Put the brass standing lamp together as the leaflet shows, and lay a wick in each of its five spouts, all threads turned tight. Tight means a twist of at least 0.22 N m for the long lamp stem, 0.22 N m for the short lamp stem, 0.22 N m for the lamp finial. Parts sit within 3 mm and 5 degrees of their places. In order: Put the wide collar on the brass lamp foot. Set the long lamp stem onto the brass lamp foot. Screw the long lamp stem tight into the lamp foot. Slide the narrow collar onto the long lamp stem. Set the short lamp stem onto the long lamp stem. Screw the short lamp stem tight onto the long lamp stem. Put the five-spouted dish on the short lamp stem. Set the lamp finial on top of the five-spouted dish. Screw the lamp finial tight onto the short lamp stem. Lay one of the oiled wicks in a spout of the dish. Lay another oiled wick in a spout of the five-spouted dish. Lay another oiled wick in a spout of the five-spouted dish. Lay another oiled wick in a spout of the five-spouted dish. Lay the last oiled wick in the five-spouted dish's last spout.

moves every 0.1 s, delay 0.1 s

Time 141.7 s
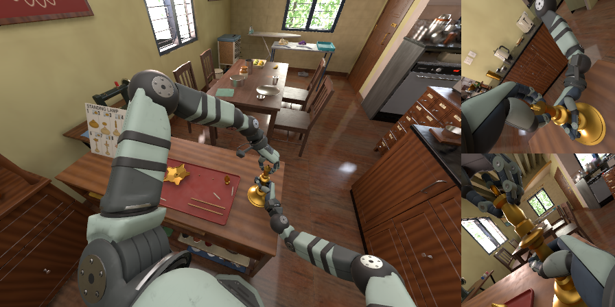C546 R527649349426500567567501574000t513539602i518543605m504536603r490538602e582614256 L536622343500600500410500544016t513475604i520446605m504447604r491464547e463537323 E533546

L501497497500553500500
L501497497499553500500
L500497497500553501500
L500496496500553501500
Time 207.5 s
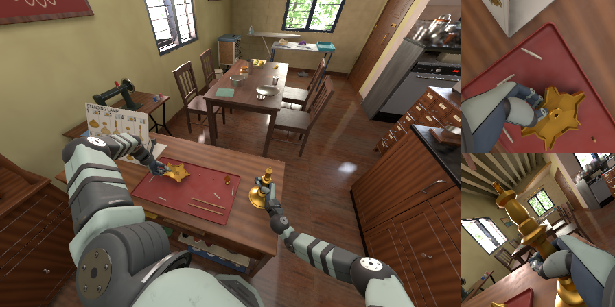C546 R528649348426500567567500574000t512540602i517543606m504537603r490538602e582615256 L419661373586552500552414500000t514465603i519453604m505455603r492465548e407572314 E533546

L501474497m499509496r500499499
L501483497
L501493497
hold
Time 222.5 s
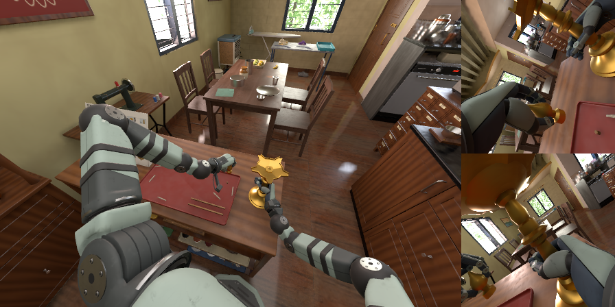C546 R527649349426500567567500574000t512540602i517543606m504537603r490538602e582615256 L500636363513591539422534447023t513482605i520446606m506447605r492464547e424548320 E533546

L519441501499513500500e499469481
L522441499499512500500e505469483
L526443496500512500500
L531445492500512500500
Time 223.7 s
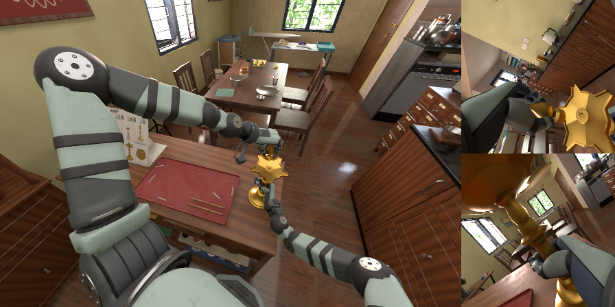C546 R527649349426500567567500574000t512540602i517543606m504537603r490538602e581615256 L538598341530592525405532496023t513482605i520446606m506447605r492464547e442526312 E533546

L501512497
hold
hold
hold
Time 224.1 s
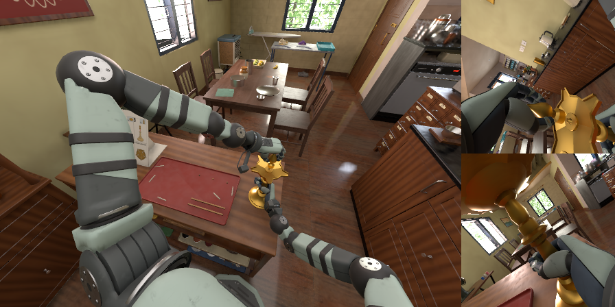C546 R527649349426500567567500574000t512540602i517543606m504537603r490538602e581615256 L539603340531592524406533496023t513482605i520446606m506447605r492464547e443527313 E533546

L500501499
L500505500
L500506501
L500505501
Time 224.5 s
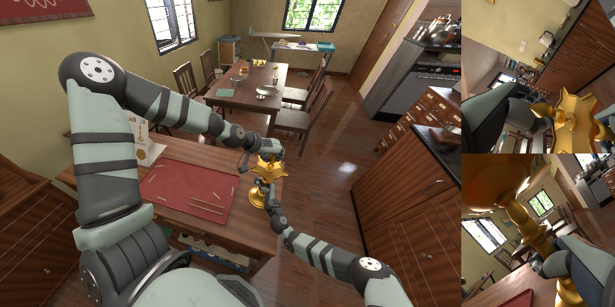C546 R527649349426500567567500574000t512540602i517543606m504537603r490538602e581615256 L538605341531592524405532496023t513482605i520446606m506447605r492464547e444528315 E533546

hold
hold
hold
L501500498
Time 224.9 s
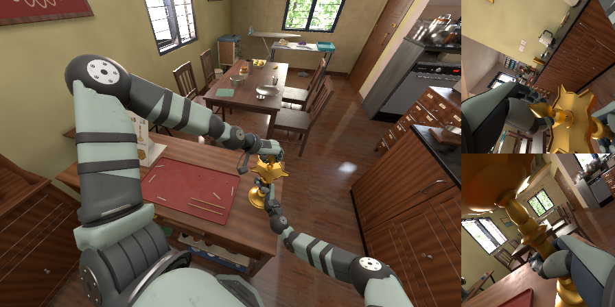C546 R527649349426500567567500574000t512540602i517543606m504537603r490538602e581615256 L538606341531592524406532496023t513482605i520446606m506447605r492464547e444529315 E533546

L501502498
L501503498
L500502498
L500502498
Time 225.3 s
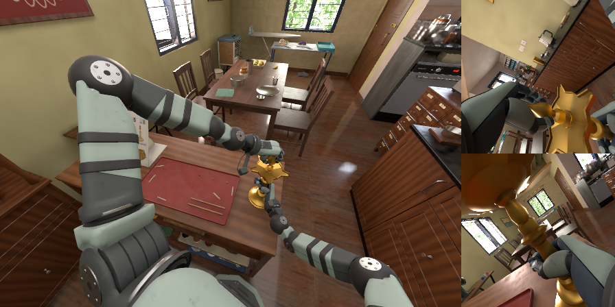C546 R527649349426500567567500574000t512540602i517543606m504537603r490538602e581615256 L539607341531592524406533496023t513482605i520446606m506447605r492464547e445529316 E533546

hold
hold
L501500498
L501501498501502501500
L501501498500509501500
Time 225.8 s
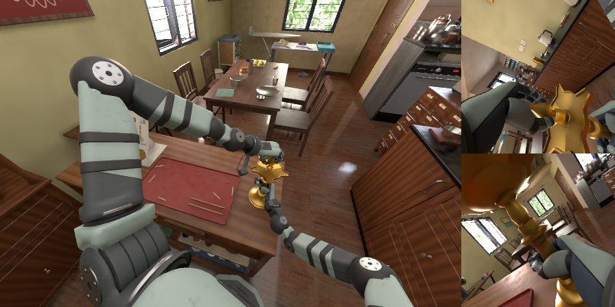C546 R527649349426500567567500574000t512540602i517543606m504537603r490538602e581615256 L539608341531592524405532497023t513483605i520446606m506447605r492464547e445529316 E533546

L501501499500516500500
L500501499500519500500
L500501499500520500500
L500501498500520500500
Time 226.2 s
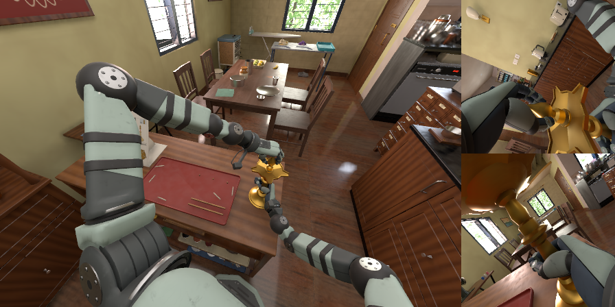C546 R527649349426500567567500574000t512540602i517543606m504537603r490538602e582615256 L539608341535592518407532517023t514483605i520446606m506448605r492464547e444532318 E533546

L500502499500519500500t500486497i499505498m499505498
L500502499499513500500t500495499i500502499m500502499
Lt500501500i500499500m500499500
L501501498
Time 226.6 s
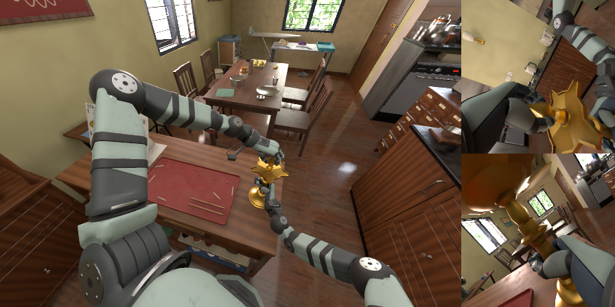C546 R527649349426500567567500574000t512540602i517543606m504537603r490538602e581615256 L539608341538592509413532537024t514483605i520445605m505447605r492464547e445536321 E533546

Lt500501500m500499500
Lt500501500i500499500m500499500
Lt500503500i500497500m500497500
Lt500506500i500492500m500492500r500501503
Lt499507500i500489500m500488500r500502505
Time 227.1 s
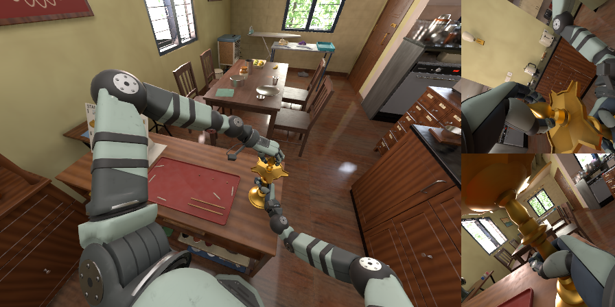C546 R527649349426500567567500574000t512540602i517543606m504537603r490538602e581615256 L539608341538592509413532537030t514486605i520443606m506444605r492464547e445536321 E533546

Lt499505500i500491500m500489500r500502505
Lt499501500r500501505
Lt500498500r500500504
L500499498500499501500
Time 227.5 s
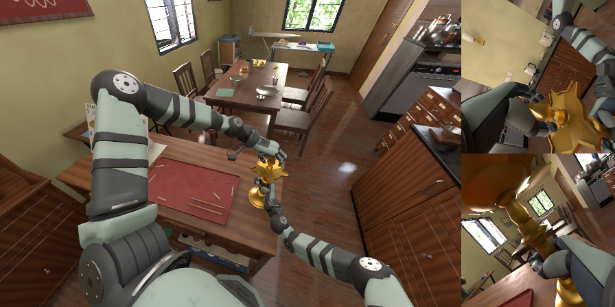C546 R527649349426500567567500574000t512540602i517543606m504537603r490538602e581615256 L539608341538592509413532537046t513492605i520433606m506433605r492466552e445536321 E533546

L500499499499497505500r500500502
L501499499497494509500
L502498499495491513500e514490494
L503497499495490515500
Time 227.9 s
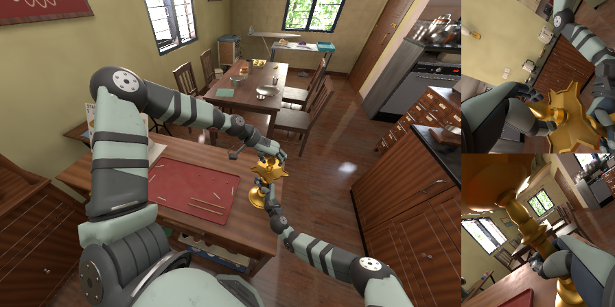C546 R527649349426500567567500574000t512540602i517543606m504537603r490538602e581615256 L538608341529595508408526531044t513489605i520433606m506432605r492466555e449532319 E533546

L502497499494489515500
L502498500494489515500
L502499500495491513500
L502499499497490510500
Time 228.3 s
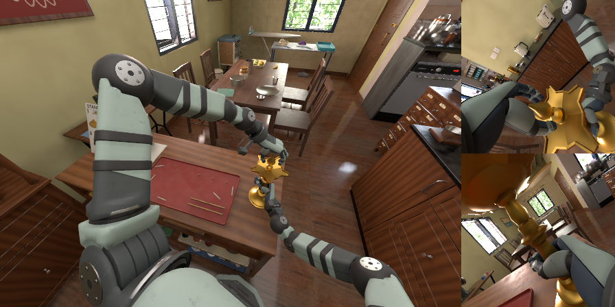C546 R527649349426500567567500574000t512540602i517543606m504537603r490538602e581615256 L538608342509600503402509516044t513489605i520433606m506432605r492466556e454528316 E533546

L500499498498476505500
L499499498499459502500
L499498498501450500500
L500498499501449500500
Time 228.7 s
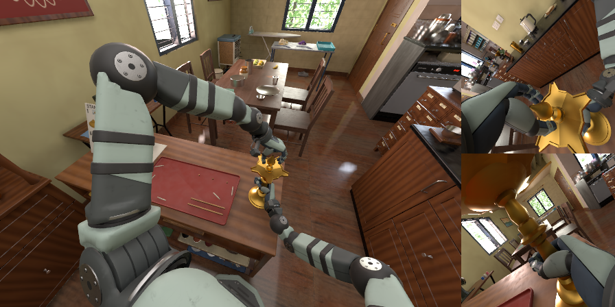C546 R527649349426500567567500574000t512540602i517543606m504537603r490538602e581615256 L538608341500600499404499472044t513489605i520433606m506432605r492466556e459521309 E533546

L501498499501449500500
L501498499501449500500
L500498499501449500500
L500498499501448500500
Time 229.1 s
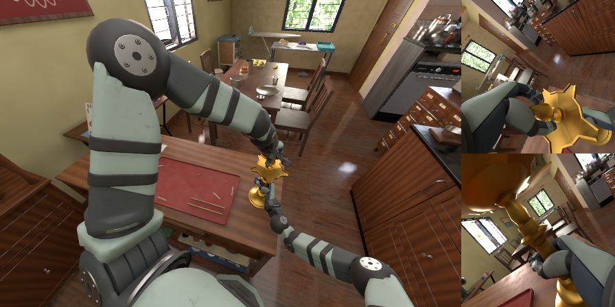C546 R527649349426500567567500574000t512540602i517543606m504537603r490538602e581615256 L538608342500600499441499419044t513489605i520433606m506432605r492466556e471517301 E533546

L500499498501448500500
L500499498501448500500e549518487
L500499499501448500500
L500500498500451499500
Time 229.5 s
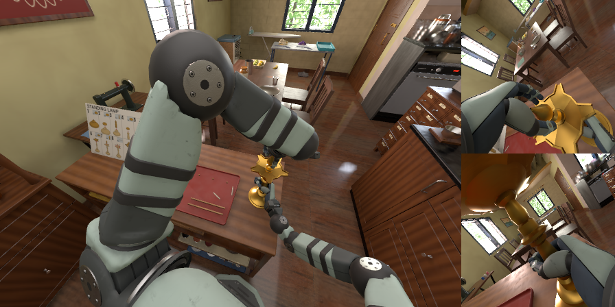C546 R527649349426500567567500574000t512540602i517543606m504537603r490538602e581615256 L538607342500600500521500402044t513489605i520433606m506432605r492466556e495522292 E533546

L500500498500469499500
hold
hold
hold
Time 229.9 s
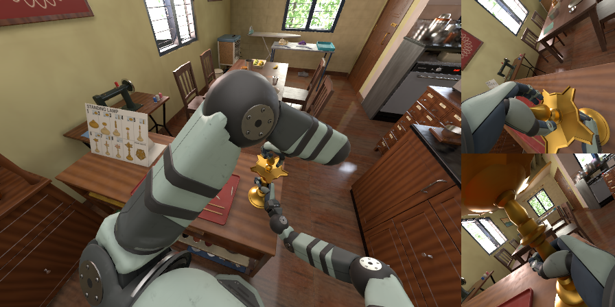C546 R527649349426500567567500574000t512540602i517543606m504537603r490538602e580615256 L538607342501600500556499417044t513489605i520433606m506432605r492466556e501527291 E533546

hold
hold
hold
L499500500
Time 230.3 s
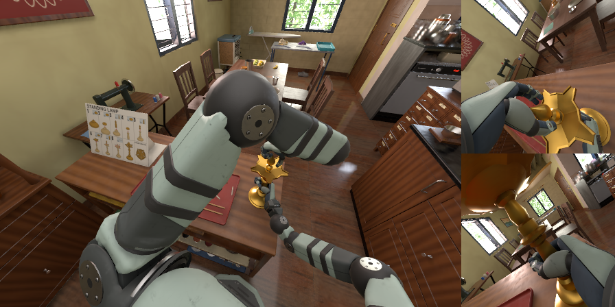C546 R527649349426500567567500574000t512540602i517543606m504537603r490538602e581615256 L538607342501600500555500417044t513489605i520433606m506432605r492466556e502527291 E533546

hold
hold
hold
L497501497
L495503495t500498500i499502500m500502500
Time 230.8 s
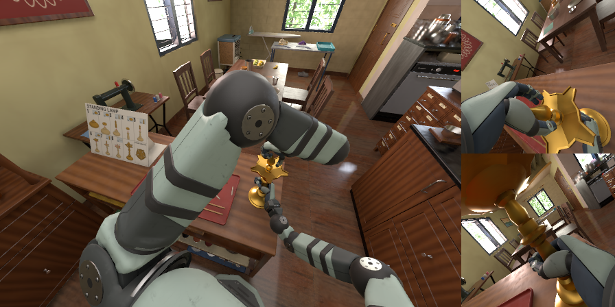C546 R527649349426500567567500574000t512540602i517543606m504537603r490538602e581615256 L538608342501600500555500417044t513489605i520433606m506432605r492466556e502527291 E533546

Lt500495500i499505500m500505500
Li500505500
Lt500495500i500506500m500505500
Lt500495500i500506500m500505500
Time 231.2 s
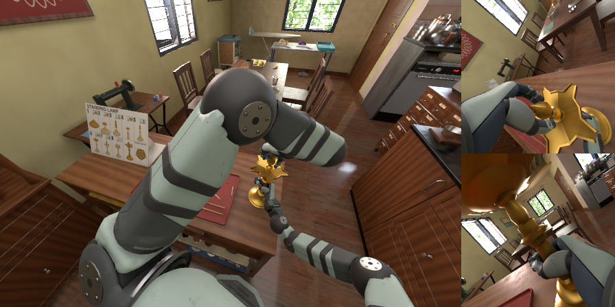C546 R527649349426500567567500574000t512540602i517543606m504537603r490538602e581615256 L537608341501600500555500417036t513485605i520437606m505436605r492466556e501526291 E533546

Li500506500m500505500
Lt499495500i500506500m500505500
Lt499500500i500506500m500505500
Li500501500m500505500
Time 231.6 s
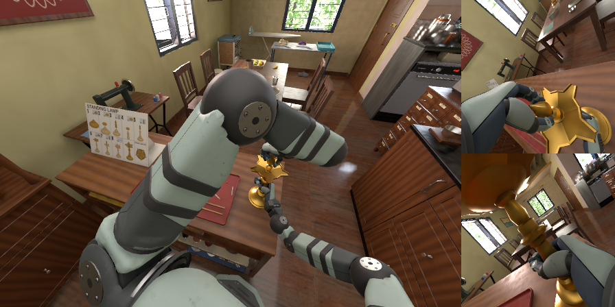C546 R527649349426500567567500574000t512540602i517543606m504537603r490538602e581615256 L537608341501600500555500417027t513482605i520443606m505442605r492466556e501526291 E533546

Lm500505500
Lt500494499i500504499m500501499
Lt501488497i499508498m500503498r500500498
L499500498500503500500t501484497i499510498m499505498
L499500499500521501500t501486497r500500497
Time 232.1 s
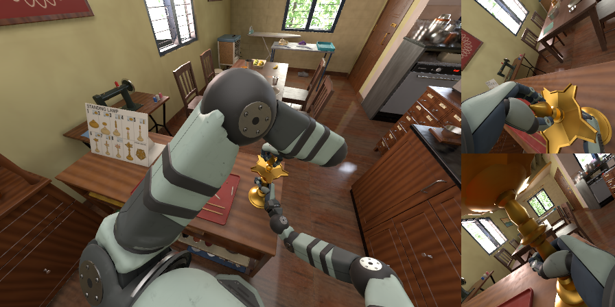C546 R527649349426500567567500574000t512540602i517543606m504537603r490538602e581615256 L537609341500600500555500416023t513481605i520445606m506445605r492466555e501526291 E533546

L499500499500541501500m500505498
L498500499500552500500r500500498
L498500499499553499500i498509497m500505498r500500498
L498500498499553500500t500485496i498510497m500506498r500500498
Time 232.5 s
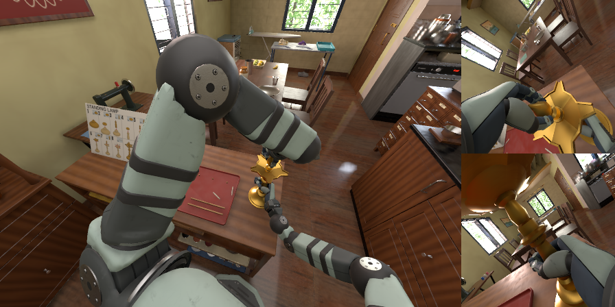C546 R527649349426500567567500574000t512540602i517543606m504537603r490538602e581615256 L537609341500600500499500400022t514480605i521445606m505446605r492466552e490519293 E533546

L499501498499553500500t500483495i498511496r500500498
L499501498499553500500i498512496m500507497r500500498
L498501498499554500500r500500498
L498502498499554500500m500508497r500499498
